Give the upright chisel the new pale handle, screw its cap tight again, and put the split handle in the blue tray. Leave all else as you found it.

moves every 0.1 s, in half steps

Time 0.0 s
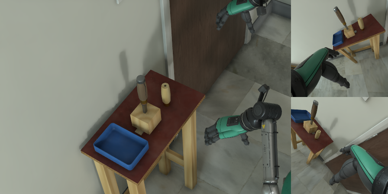C551 R552806565500600501404500528096t515488623i521606624m504606625r487607622l472604602e636804595 L535828462501600500596499472096t515512623i521394624m504394625r488393622l472396602e562816378

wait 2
Ri501500500r500489501l500498501
Ri502500500m501500500r500458494l502476507
Rm502500500r502436467l506446496
Rm502500500r503448447l507438468
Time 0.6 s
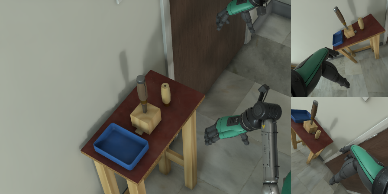C551 R552806565500600501404500528096t515488623i523605624m505606625r488564615l474579609e636804595 L535828462501600500596499472096t515512623i521394624m504394625r488393622l472396602e562816378

Ri501500500r502475456l504461454
Rl502488462
hold
Rr500501495l501500494
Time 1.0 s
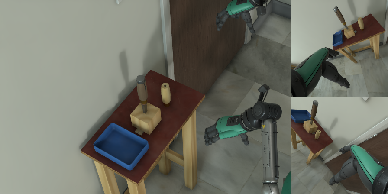C551 R552806565500600501404500528096t515488623i524605624m506606625r490539571l479539562e636804595 L535828462501600500596499472096t515512623i521394624m504394625r488393622l472396602e562816378

Rl500500498 Le501508504
Le500522512
Le501532518
Rt500505501i500491501m500494500 L502500500504500499500t500495501i500505501m500506500r500506500l500504502
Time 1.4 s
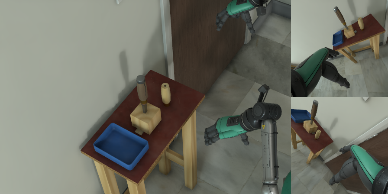C551 R552806565500600501404500528096t515488623i524605624m506606625r490540567l478539560e636804595 L535828462501600500596499472096t515512623i521394624m504394625r488393622l472396602e562820380

Rt500511501i500486501m500489500 L502498500512500498500t500489501i500511501m500511500r500511500l500508504
Rt500511501i500486500m500488500 L504498499524498495500t500489501i500512501m500512500r500512500l500508504
Rt500513500i500489500m500488500 L504498499537496493500t500487500i500512500m500512500r500512500e545506447
Rt500512500i500488500m500488500 L504500499547496491500t500488500i500511500m500512500r500512500l501506503e563514439
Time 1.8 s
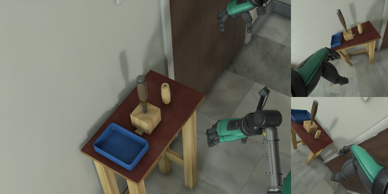C551 R552806565500600501404500528079t515499624i524590625m506595625r490540567l478539560e636804595 L535828463503599513596500473081t515501624i521406626m504405625r488405622l472403606e568822373

Rt500513500i500487500m500488500 L504500499553494490500t500488500i500511500m500512500r500512500l501509503
Rt500513500i500488500m500488500 L506500501555494489500t500494500i500506500m500507500r500507500l500509502e584514439
Rt500511500i500495500m500489500 L507502503555496491500t500485499i500506500r500505500l500509501
Rt500503500i500497500m500495500 L507502503555496491500t500499500i500502500m500502500r500502500l500502500
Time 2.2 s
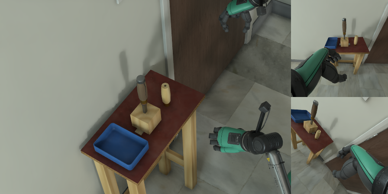C551 R552806565500600501404500528046t515516624i524575625m506578625r490540567l478539560e636804595 L537827464510583555597503478055t515487624i521418626m504417625r488417622l472415609e585825361

Rt500502500m500496500 L507502503555496489500t500497500i500504500m500504500r500504500l500505500
Rt500502500i500498500r500500499 L505504503555494489500t501483497i500512499m500508499
Rt501519496i499490498m500490497r500500497l501500498 L505506503555494487500t500499500i500502500m500502500r500502500l500502500
Rt500501500i500499500m500499500r500500499l501500500 L507508505553496490500t500503500l500501500
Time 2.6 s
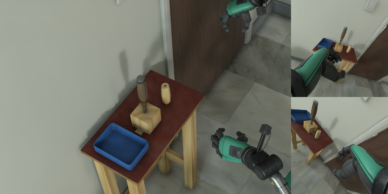C551 R552806565500600501404500528041t515518624i524574625m506575625r490540566l478539560e636804595 L538826466512558581598504482037t516477623i521426625m504423625r488421622l473419609e604836360

Rt500498500i500502500 L507508505553496490500m500498500
Rr500500501l500500501 L507506505553494490500
L507506507553494490500
L505506507545496491500
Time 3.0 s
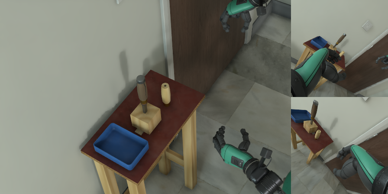C551 R552806565500600501404500528039t515520624i523574625m506574625r490540566l479539560e636804595 L539826468512521597599502487048t515485624i521422626m504421625r488421622l473419609e621846366

L503502504531498494500
L502502502518498497500
hold
hold
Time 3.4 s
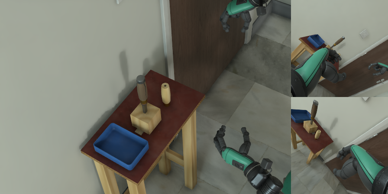C551 R552806565500600501404500528040t515519624i523574625m506574625r490540566l479539560e636804595 L540826469510500599599500490048t515485624i521422626m504421625r488421622l473419609e625849370

hold
hold
R499498494498500500500
R497498486492500502500
R496500478486500501500e500498500
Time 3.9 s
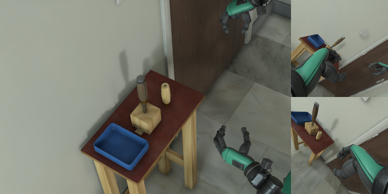C551 R552806563500600497404501528040t515519624i523574625m506574625r490540566l479539560e636804594 L540826469510500599599500490048t515485624i521422626m504421625r488421622l473419609e625849370

R496500468482502501500e498494500
R494498458476502503500e498494500
R494498448470502502500e498496500
R494494440463504499500e494494499 L500498500
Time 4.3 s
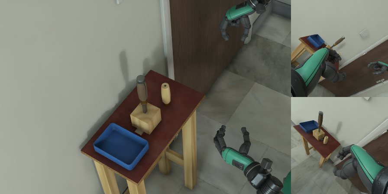C551 R550805552498597478404505529040t515519624i523574625m506574625r490540566l479539560e635803595 L540826469510500599599500490048t515485624i521422626m504421625r488421622l473419609e625849370

R497492431459506498500e494494499
R498486425452506495500e494494499
R500482418447508492500e492494500
R504476414442510487500e492492500
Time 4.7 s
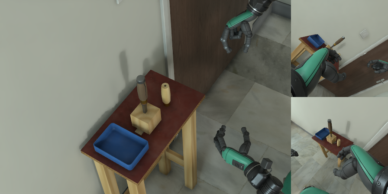C551 R550802534500583445407521530040t515519624i523574625m506574625r490540566l479539560e633802594 L540826469510500599599500490048t515485624i521422626m504421625r488421622l473419609e625849370

R507470411437512480500e492492500
R511460410432514473500e494488499 L500498500
R515454411428516465500e494490499
R516444413425518458500e492488500
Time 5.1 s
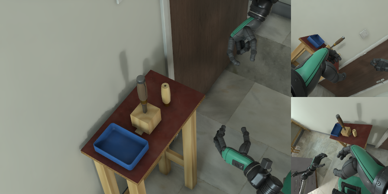C551 R553792513506544411418554521040t515519624i523574625m506574625r490540566l479539560e631800594 L540826469510500599599500490048t515485624i521422626m504421625r488421622l473419609e625849370

R515438420423520448500e489488498
R513432428423520438500e489488498
R508428437421520430500e491486498
R504428448421520420500e491486498
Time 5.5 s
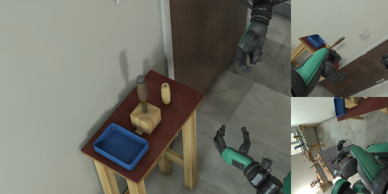C551 R554775497497486401455589489040t515519624i523574625m506574625r490540566l479539560e629797594 L540826469510500599599500490048t515485624i521422626m504421625r488421622l473419609e625849370

R496428460421518409500e491484498
R486432470424518401500e489484498
R475436478424516394500e489484498
R467446486423514389500e487482494
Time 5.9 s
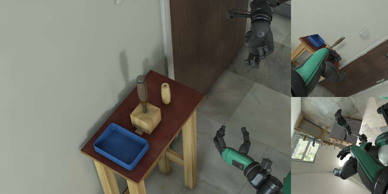C551 R550761492464452420510583445040t515519624i523574625m506574625r490540566l479539560e627793593 L540827469510500599599500490048t515485624i521422626m504421625r488421622l473419609e625849370

R454454493425512384500e487482496
R443466499423510378500e482478493
R431476503421510375500e478478490 Le503504506
R423488505419512375500e475478488
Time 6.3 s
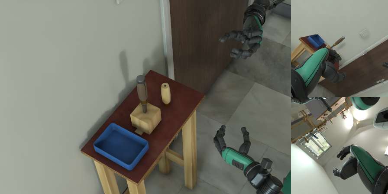C551 R534753493415476454548496412040t515519624i523574625m506574625r490540566l479539560e623788591 L540826469510500599599500490048t515485624i521422626m504421625r488421622l473419609e625849370

R417504504418516373500
R413520505418518373500
R415532502419524375500
R419548502419530377500e459462469
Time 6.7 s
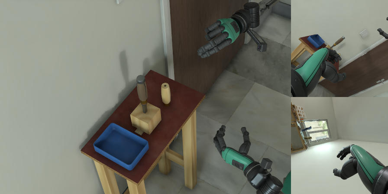C551 R518759494412530464504427432040t515519624i523574625m506574625r490540566l479539560e615781587 L540826469510500599599500490048t515485624i521422626m504421625r488421622l473419609e625849370

R429560502422538381500e461460467
R442570503427546386500e463458464
R456576504432554393500e466454460 Le502500500
R473578507440562400500e472452459
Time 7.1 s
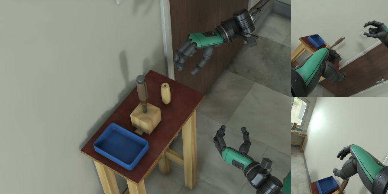C551 R505778494450574455419442496040t515519624i523574625m506574625r490540566l479539560e607772579 L540826469510500599599500490048t515485624i521422626m504421625r488421622l473419609e625849370

R492578512447568404500e473454456
R507574515455572413500e477452454
R520568519462576422500e481452453
R533560522472580428500e487450452
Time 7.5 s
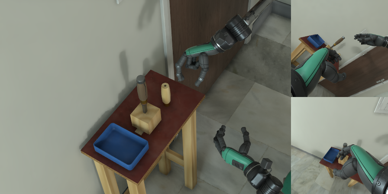C551 R508794497473581448416507554040t515519624i523574625m506574625r490540566l479539560e603762570 L540826469510500599599500490048t515485624i521422626m504421625r488421622l473419609e625849370

R543548524482580436500e489454451
R552536525489578443500e491458453
R556526526494574450500e493462454
R559514523501572455500e495464454
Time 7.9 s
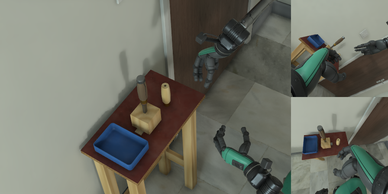C551 R519802503479586454468538587040t515519624i523574625m506574625r490540566l479539560e601753561 L540826469510500599599500490048t515485624i521422626m504421625r488421622l473419609e625849370

R561508523506568460500e496470456
R559498519510562466500e499472462
R556494518510554469500e499476464
R554488514511548473500e502478467
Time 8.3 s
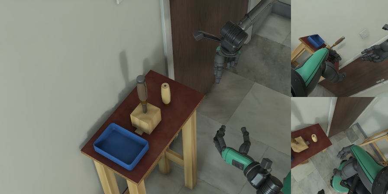C551 R532802508483593468518535592040t515519624i523574625m506574625r490540566l479539560e601747553 L540826469510500599599500490048t515485624i521422626m504421625r488421622l473419609e625849370

R549486511514544479500e500482469
R542482508515538483500e501484473
R536484507511530484500e500488478
R529486504509524486500
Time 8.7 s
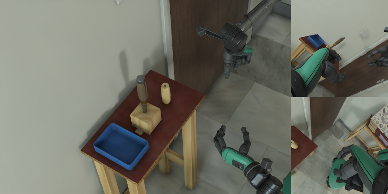C551 R541799510488597480546523586040t515519624i523574625m506574625r490540566l479539560e602743548 L540826469510500599599500490048t515485624i521422626m504421625r488421622l473419609e625849370

R523486504508518490500
R517490503507512495500
R509494502504508497500
hold
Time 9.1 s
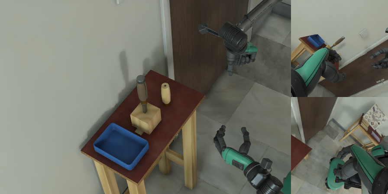C551 R544797511490598485554518582040t515519624i523574625m506574625r490540566l479539560e602742546 L540826469510500599599500490048t515485624i521422626m504421625r488421622l473419609e625849370

hold
hold
B502502499
B506505496
B511510493
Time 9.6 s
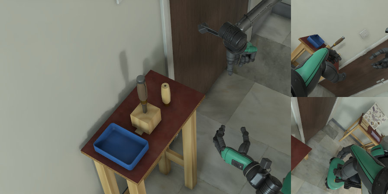C551 R544797511490598485554518582040t515519624i523574625m506574625r490540566l479539560e601742545 L539826469511500599599501489048t515485624i521422626m504421625r488421622l473419609e623849370

B516514490
B521518487
B525521484
B528525482
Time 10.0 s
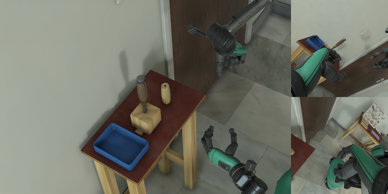C551 R535797510490598486557518580040t515519624i523574625m506574625r490540566l479539560e594742543 L528826468514500599599500486048t515485624i521422626m504421625r488421622l473419609e609849366

B532528480
R500500498 B536530477
B538532475
B540534475
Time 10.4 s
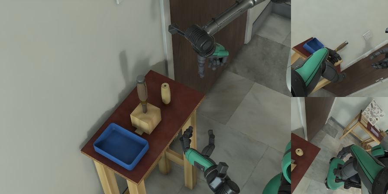C551 R520797510489598486562518576040t515519624i523574625m506574625r490540566l479539560e581742539 L511826469521500598598500479048t515485624i521422626m504421625r488421622l473419609e585849362

B542536474
B543537473
B543537473
B543536473
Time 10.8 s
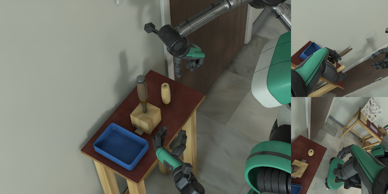C551 R502797511488598487568518571040t515519624i523574625m506574625r490540566l479539560e565742535 L489826470529500596596500471048t515485624i521422626m504421625r488421622l473419609e555849358

B542535473
B541534474
B539533476
B536531477
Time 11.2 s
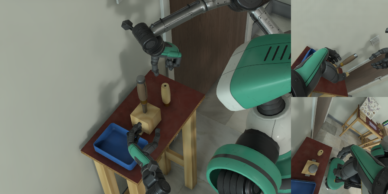C551 R486797514487598488573518566040t515519624i523574625m506574625r490540566l479539560e549742533 L471826474536500593593500464048t515485624i521422626m504421625r488421622l473419609e525849357

B533529479
B530526481
B526522484
B521519486
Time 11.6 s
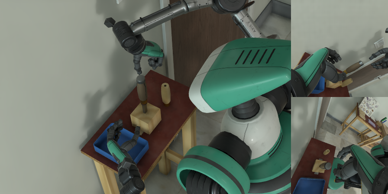C551 R471797516486598489577518561040t515519624i523574625m506574625r490540566l479539560e538742532 L454827478542500591591500458048t515485624i521422626m504421625r488421622l473419609e503849358

B517515489
B512511492
B507507495
hold
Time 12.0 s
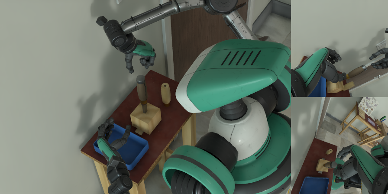C551 R466797518486598489579518559040t515519624i523574625m506574625r490540566l479539560e533742531 L448827480544500590590500456048t515485624i521422626m504421625r488421622l473419609e494849358

hold
hold
hold
hold
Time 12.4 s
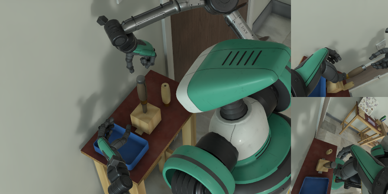C551 R466797518486598489579518559040t515519624i523574625m506574625r490540566l479539560e533742531 L448826480544500590590500456048t515485624i521422626m504421625r488421622l473419609e494849358

R501508497 L505500509
R501518495500498500500 L512500521
R503534493500496500500 L520500537
R502544492 L528500551500498500500
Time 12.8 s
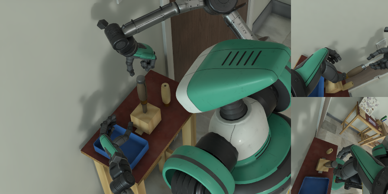C551 R467801517486598489578518560040t515519624i523574625m506574625r490540566l479539560e532743532 L450827485544500590590500456048t515485624i521422626m504421625r488421622l473419609e492851361

R501546495500498500500 L534502559
R501540497 L536502563500498500500
R502530499 L535502561
R500518500 L531500556500498500500
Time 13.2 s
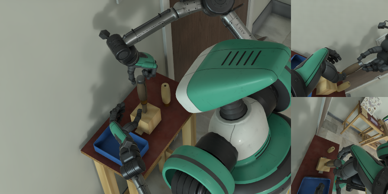C551 R467810516486598489578517561040t515519624i523574625m506574625r490540566l479539560e531746533 L458827498543500590590500457048t515485624i521422626m504421625r488421622l473419609e497860375

R500508500 L523502542
L516502526
L507500512
hold
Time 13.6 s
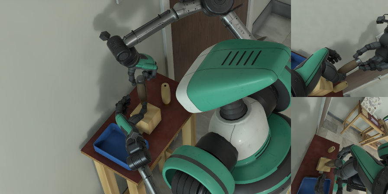C551 R467811516486598489578518561040t515519624i523574625m506574625r490540566l479539560e530746534 L461827505543500590590500457048t515485624i521422626m504421625r488421622l473419609e501863383

hold
hold
R503500501t500506500i500495500m500494500
Rt500511500i500490500m500489500
Rt500511500i500489500m500489500
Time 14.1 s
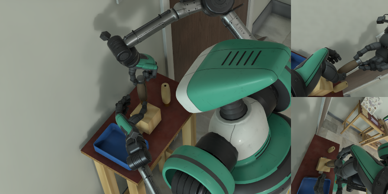C551 R467811516486598489578518561027t515526624i523568625m506567626r490540566l479539560e531746534 L461827505543500590590500457048t515485624i521422626m504421625r488421622l473419609e501863383

R500500500500492500500t500505499i500498500m500498499
R500500500500454500500t501513496i499496498m500496497r500500497l500500498e512494504
R498500501499414498500t502522492i499492497m500492495l501500497
R499498503499394498500t501522493i499490497m500489496r500500497e537496527
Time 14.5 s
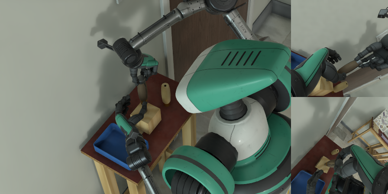C551 R467811516493598484545518588021t518529623i523566625m506566624r490540563l479539557e533746536 L461827504543500590590500457048t515485624i521422626m504421625r488421622l473419609e501863383

R499498503500390500500t499522493i499490497m500489496r500500497l501501497
R498498501500390500500t498521493r500500497
R498498501498390501500l500500498e554514547
R498498501498390501500r500500497l500500498
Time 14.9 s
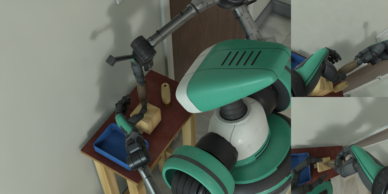C551 R467811516507598483466518592021t517529624i524565624m506565624r490540560l479540555e543747544 L461827504543500590590500457048t515485624i521422626m504421625r488421622l473419609e501863383

R499498498498388501500
R499498498498388501500i499491498r500501497l500501498e551540549
R499500498498390501500
R498500497498390501500
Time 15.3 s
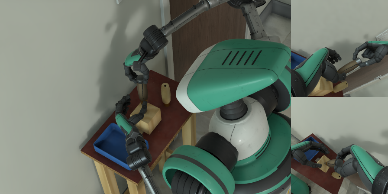C551 R467811516516598494409517538021t517529624i524565625m506565624r490541558l478541552e553755554 L461827504543500590590500457048t515485624i521422626m504421625r488421622l473419609e501863383

R500498496497390499500t498522492r500501499l500501498e525550534
R501500497497390499500
R501500497497388499500
R502498499497388499500r500501499e479544512
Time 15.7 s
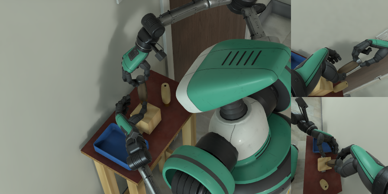C551 R467811516516598509411518458021t516529624i524564625m506566624r490542557l478542551e555766560 L461827504543500590590500457048t515485624i521422626m504421625r488421622l473419609e501863383

R503498498497390499500
R502498496497390499500e454532497
R502498496496388498500
R503498498498388497500e439522484
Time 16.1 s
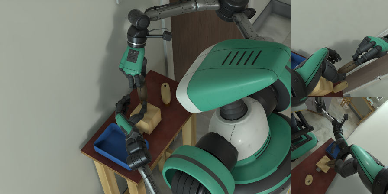C551 R467811516506598517460518410021t516529624i524564625m506566624r490542556l478542551e546774560 L461827505543500590590500457048t515485624i521422626m504421625r488421622l473419609e501863383

R503498498499390498500
R503498498499390498500e436510471
R504498500499388498500
R503498501501390497500e440502464
